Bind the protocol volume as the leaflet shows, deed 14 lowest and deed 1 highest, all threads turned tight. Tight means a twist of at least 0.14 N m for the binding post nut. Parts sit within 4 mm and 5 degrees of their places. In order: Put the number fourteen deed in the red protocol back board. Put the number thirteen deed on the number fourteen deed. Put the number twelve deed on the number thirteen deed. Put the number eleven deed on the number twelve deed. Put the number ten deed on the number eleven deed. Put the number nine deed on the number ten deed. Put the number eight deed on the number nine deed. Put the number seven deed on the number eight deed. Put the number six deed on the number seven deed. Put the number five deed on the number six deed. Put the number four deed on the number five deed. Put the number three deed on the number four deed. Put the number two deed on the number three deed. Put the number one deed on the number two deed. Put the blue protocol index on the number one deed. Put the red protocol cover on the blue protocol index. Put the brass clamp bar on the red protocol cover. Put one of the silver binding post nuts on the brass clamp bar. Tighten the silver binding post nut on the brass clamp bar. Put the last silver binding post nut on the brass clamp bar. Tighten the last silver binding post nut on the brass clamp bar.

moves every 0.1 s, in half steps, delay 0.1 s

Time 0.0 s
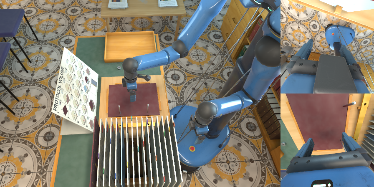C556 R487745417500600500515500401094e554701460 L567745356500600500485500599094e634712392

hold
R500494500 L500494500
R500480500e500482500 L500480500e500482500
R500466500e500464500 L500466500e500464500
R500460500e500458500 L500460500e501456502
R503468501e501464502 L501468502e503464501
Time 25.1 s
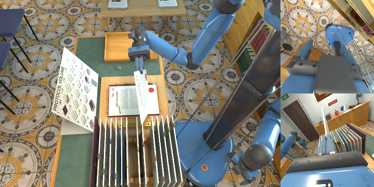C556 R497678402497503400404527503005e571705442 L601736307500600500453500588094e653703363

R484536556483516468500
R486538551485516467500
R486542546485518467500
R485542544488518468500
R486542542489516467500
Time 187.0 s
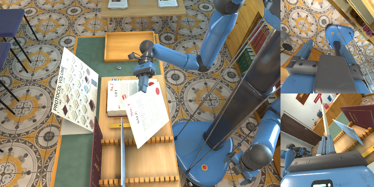C556 R500692387487517402424562521005e584707439 L601736307500600500453500588094e653703363

R476518573479520474500
R477522574479520474500
R478526576479520474500
R478532576481520473500
R478540576482520471500
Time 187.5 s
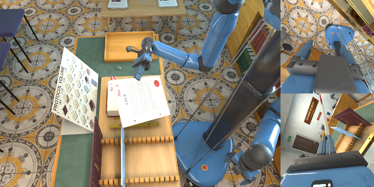C556 R494698408470503405446582520005e586707438 L601736307500600500453500588094e653703363

R481546577484520470500
R483554578486520469500
R485560577488520468500
R486570575490520469500
R487576572492518468500
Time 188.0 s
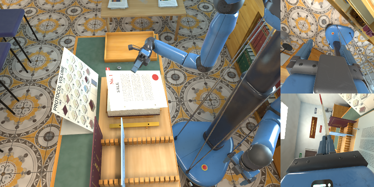C556 R489712430452501412474595515005e584707439 L601736307500600500453500588094e653703363

R490578564493516470500
R493576552495514476500
R496568535496510482500
R497558521497506488500
R499542512
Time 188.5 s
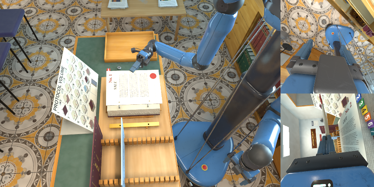C556 R487732444442509419498599512005e580706443 L601736307500600500453500588094e653703363

R502526504499500498500
R502512499
hold
R500498500
hold
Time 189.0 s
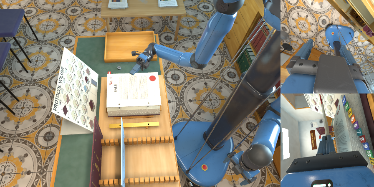C556 R487738445442510419499599513005e579706444 L601736307500600500453500588094e653703363

R500498500497500499500
R498502501
R496504502
R498508501
R500512500
R502514499
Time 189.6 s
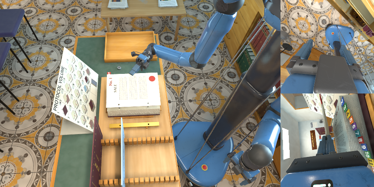C556 R486740445442510419500599512005e578706445 L601736307500600500453500588094e653703363

R502512499
hold
R500500500
hold
hold
R501512502496500500500
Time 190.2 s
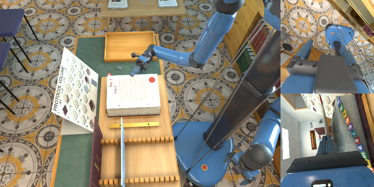C556 R486742445442510419500599512005e577706445 L601736307500600500453500588094e653703363

R501524502494500501500
R501524502
R500518500500500500510
R502510499
R502502499497500499500
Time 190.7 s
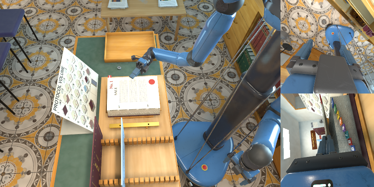C556 R486747445442509419499599511005e575706447 L601736307500600500453500588094e653703363

hold
hold
hold
R499500512
R498500525
R500498533
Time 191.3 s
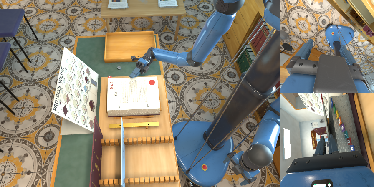C556 R486747447442508419500600510015e573705449 L601736307500600500453500588094e653703363

R498496534501500502500
R498478519504496505500
R496460495508492507500
R493452466512486512500
R492454440516480517500
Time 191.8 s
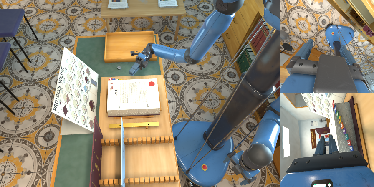C556 R485741451445509417495599514015e572705450 L601736308500600500453500588094e653703363

R491458429518478520500
R491464427519478522500
R492466426519476522500
R492466426517476523500
R492468426517478523500
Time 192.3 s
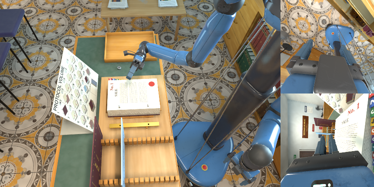C556 R483731431462516409471592528015e573706445 L601736307500600500453500588094e653703363

R492468426519478522500
R493468424519478522500
R493470424517478523500
R495470423516478521500
R493470424517478523500
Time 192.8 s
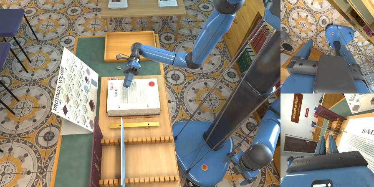C556 R481722410478526406446577534015e570705443 L601736307500600500453500588094e653703363

R496472425517478523500
R496474425517478523500
R495474423515478524500
R496474420515478524500
R497474422517478523500
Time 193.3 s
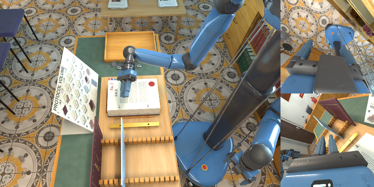C556 R479715388491538408424557531015e563704439 L601736307500600500453500588094e653703363

R499474421517478523500
R498476419515478524500
R497478418515478524500
R500480419515478524500
R502482418515478524500
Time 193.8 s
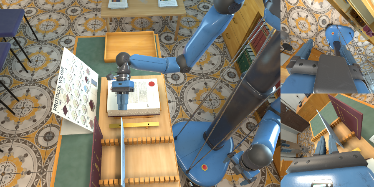C556 R479709365500551414408533520015e553700431 L601736307500600500453500588094e653703363

R500484414516478526500
R499486412516478526500
R500492410515480524500
R500498410515480522500
R502508418516484519500
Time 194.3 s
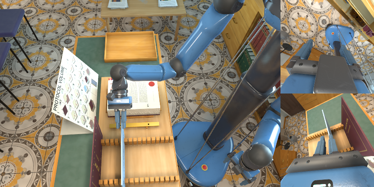C556 R479706341503564423400509503015e543694417 L601736307500600500453500588094e653703363

R501516431513488514500
R502518453510494507500
R501516473506498504500
R499510489
hold
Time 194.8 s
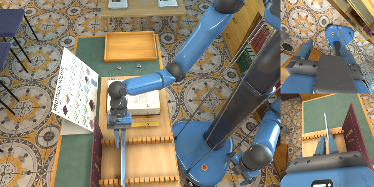C556 R479710326503572430400500495015e541690410 L601736307500600500453500588094e653703363

R501500502
hold
R500502500503500501500
R500518500509500500500
R501536502513500500500
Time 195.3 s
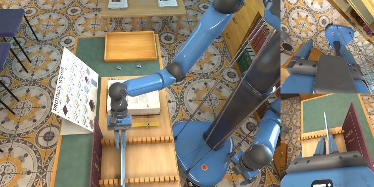C556 R479711326503573432400500495015e541690409 L601736307500600500453500588094e653703363

R500542504513500500500
R500538504511500499500
R501530502
R500522500
R501514502501500502500
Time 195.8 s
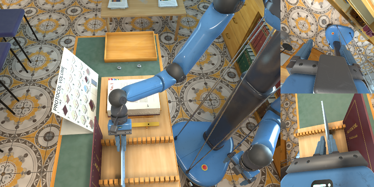C556 R479720327503579438400500495015e541689408 L601736307500600500453500588094e653703363

hold
hold
R500498500500500500485
hold
hold
hold
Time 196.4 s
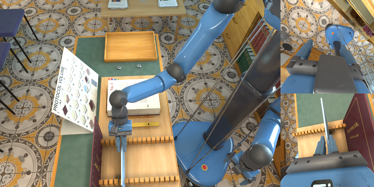C556 R479722327503579439400500495014e542690409 L601736307500600500453500588094e653703363

hold
hold
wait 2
R500488500
R500474500
R500456500
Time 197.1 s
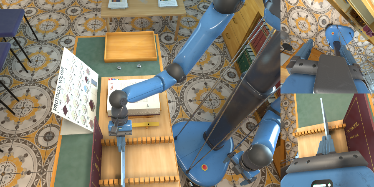C556 R479720327503579439400500495005e541689408 L601736307500600500453500588094e653703363

R501442502497500499500
R502424508493500499500
R501416517488500499500
R502424539481506493500
R503440560477512489500
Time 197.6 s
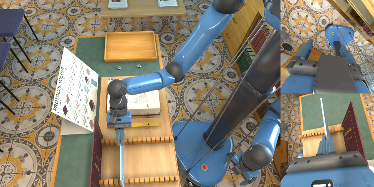C556 R479702330503575434400501496005e539689410 L601736307500600500453500588094e653703363

R506468570476516482500
R506494574477520480500
R506508574479522479500
R509512573481522478500
R509514571483522477500
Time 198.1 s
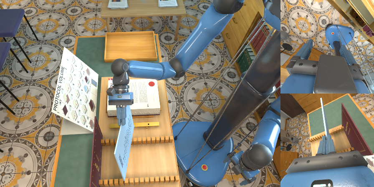C556 R480698349501558419403519512005e548698425 L601736307500600500453500588094e653703363

R507516572482522475500
R507516572480522476500
R505518573481522478500
R505520573481522478500
R507520572481522478500
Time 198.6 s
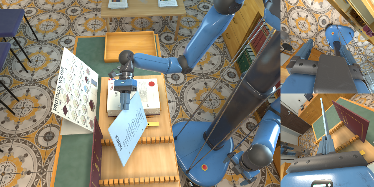C556 R482702370494543410414544526005e561703436 L601736307500600500453500588094e653703363

R507520572483522477500
R505520573482520475500
R505520573480520476500
R505520573481522478500
R505522573483522477500
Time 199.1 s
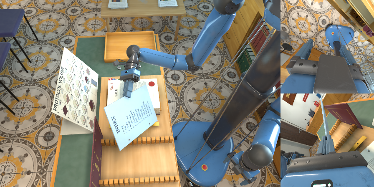C556 R484708390483529406433566533005e573706440 L601736307500600500453500588094e653703363

R505522573482522475500
R505522573481522478500
R506522574481522478500
R504522575482522475500
R503526573482522475500
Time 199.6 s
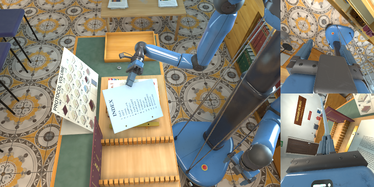C556 R485715411468518407457584532005e580706441 L601736307500600500453500588094e653703363

R503526573480522476500
R504528575480522476500
R504530575483522477500
R503532573483522477500
R503538569481520478500
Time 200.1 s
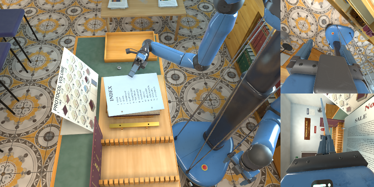C556 R486723432452512413483596522005e582706441 L601736307500600500453500588094e653703363

R502544561484518481500
R501548546489514485500
R500546529493508490500
R500536513496504495500
R500526504
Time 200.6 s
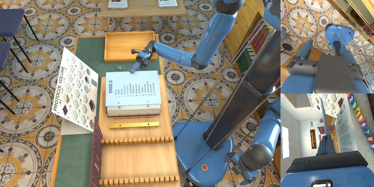C556 R486735445442510419499599513005e579706444 L601736307500600500453500588094e653703363

R503512501
hold
hold
R500498500497500499500
hold
hold
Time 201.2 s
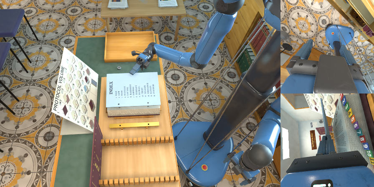C556 R486738445442510419500599513005e579706444 L601736307500600500453500588094e653703363

R500502500
R502506499
R502508499
R502510499
R500512500
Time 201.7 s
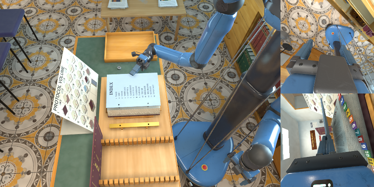C556 R487740445442510419500599513005e578706445 L601736307500600500453500588094e653703363

R500512500
R500506500
hold
hold
R503500501
R504502500
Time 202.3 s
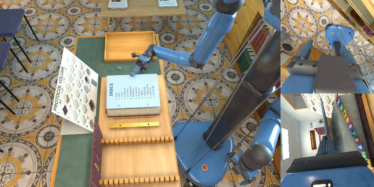C556 R487742445442510419500599513005e577706445 L601736307500600500453500588094e653703363

R503508501496500500500
R500516500494500501500
R500516500
R500514500498500501510
hold
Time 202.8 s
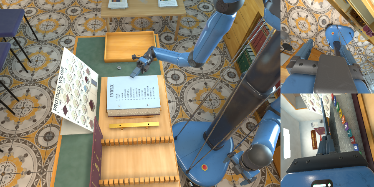C556 R487746445442508419499599511005e576706447 L601736307500600500453500588094e653703363

hold
hold
hold
R500500500
hold
hold
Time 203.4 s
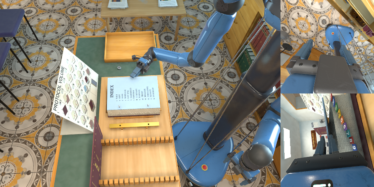C556 R487746445442508419499599510015e576706447 L601736307500600500453500588094e653703363

R501500511
R500498524
R499498531
R496496535
R494480516503496503500
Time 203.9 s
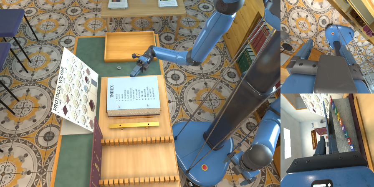C556 R487746450442508419499599510015e573705449 L601736307500600500453500588094e653703363

R490460493508492507500
R485454463511486515500
R480456439516480519500
R478460424517478523500
R477464422517480523500
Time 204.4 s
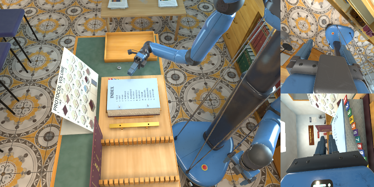C556 R483736443452510413485597520015e572705448 L602736307500600500453500588094e653703363

R477466422517480523500
R477466421517478523500
R477468421518478525500
R477470421518478525500
R476470419517478523500
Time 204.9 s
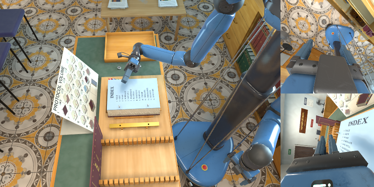C556 R476726420467517407459586530015e568705445 L601736307500600500453500588094e653703363

R476470419517480523500
R477470421517480523500
R477472422518480525500
R477472421518478525500
R477472421517478523500
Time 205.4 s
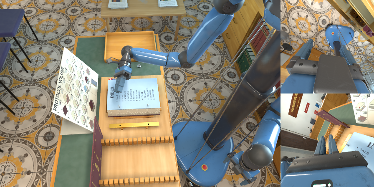C556 R470719398482527405435569532015e558703442 L601736307500600500453500588094e653703363

R477472421517480523500
R477474421517480523500
R475474421517478523500
R475472421517478523500
R477472421518480525500
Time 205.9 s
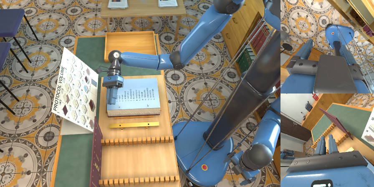C556 R463711375494540409416547526015e544697435 L601736307500600500453500588094e653703363

R477474421518480525500
R477476421517478523500
R477476421517478523500
R474478420518480525500
R474478420518480525500
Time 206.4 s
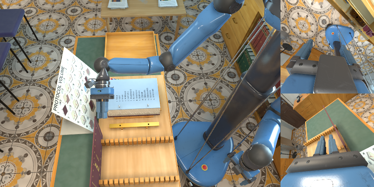C556 R456705353502555416403523513015e529686422 L601736307500600500453500588094e653703363

R475482417517480523500
R476488414519480522500
R482500422517484518500
R487512433515490513500
R493518452512494508500
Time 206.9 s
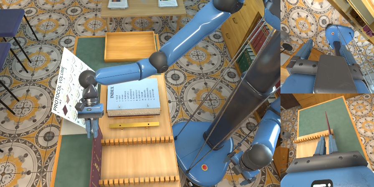C556 R450702330504568427400503497015e519669406 L601736307500600500453500588094e653703363

R498516472509498505500
R499510489
hold
hold
hold
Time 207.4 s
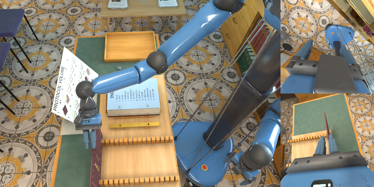C556 R449705325503572431400500495015e518666403 L601736307500600500453500588094e653703363

R499520503507500501500
R499538503515500500500
R499542503515500500500
R499538503510500502500
R501532502504500500500
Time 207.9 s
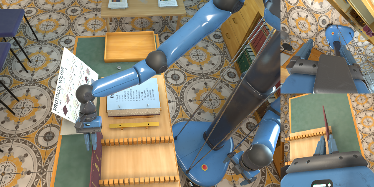C556 R449713325503578437400500495015e517663401 L601736307500600500453500588094e653703363

R501522502
R501512502
hold
hold
R500498500501500502485
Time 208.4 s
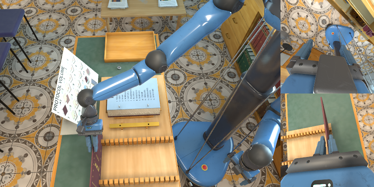C556 R449717326503579438400500495015e516662401 L601736307500600500453500588094e653703363

hold
hold
hold
hold
hold
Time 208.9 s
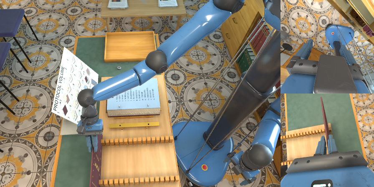C556 R449717326503579439400500495005e517662401 L601736307500600500453500588094e653703363

hold
hold
R500488500
R500474500
R500454500
R501440502496500500500
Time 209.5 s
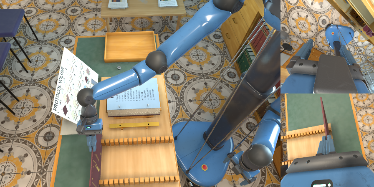C556 R449714326503579439400500495005e517663401 L601736307500600500453500588094e653703363

R500424509493500499500
R502416519488502499500
R507424539481506493500
R515444561476512487500
R519472575476516482500
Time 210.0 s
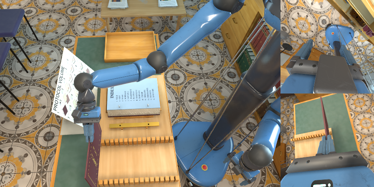C556 R450694332503572430400503499005e519671409 L601736307500600500453500588094e653703363

R523496579477520480500
R527510578479522479500
R529516577481522478500
R526518576480520476500
R526518576480520476500
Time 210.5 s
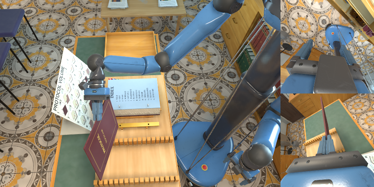C556 R457695353500556417404524516005e531687425 L601736307500600500453500588094e653703363

R527520578480522476500
R527522578480522476500
R525522579481522478500
R524522577483522477500
R526522576482522475500
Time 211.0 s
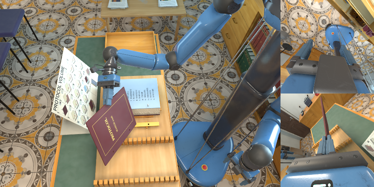C556 R464701375492541409417548529005e547698436 L601736307500600500453500588094e653703363

R526522576480522476500
R524522577481522478500
R524522577481522478500
R524524577480522476500
R524524577480522476500
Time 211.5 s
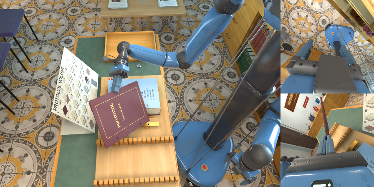C556 R470707396480527406438570534005e562704442 L601736307500600500453500588094e653703363

R524524577481520478500
R523526579481520478500
R523528579482522475500
R523528578482522475500
R524528577480522476500
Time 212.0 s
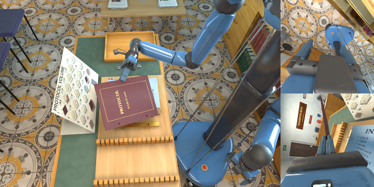C556 R477715418465517408462587531005e573706444 L601736307500600500453500588094e653703363

R523530579480522476500
R523534579480522476500
R523538578480522476500
R521542574484520479500
R519546564484518481500
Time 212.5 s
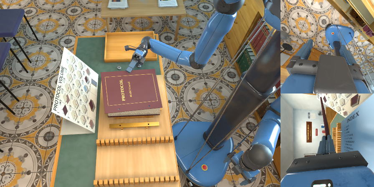C556 R484724440449511415488597519005e578706444 L601736307500600500453500588094e653703363

R513548547487514486500
R509546529491508491500
R504538514
R500526504499502498500
R500512500
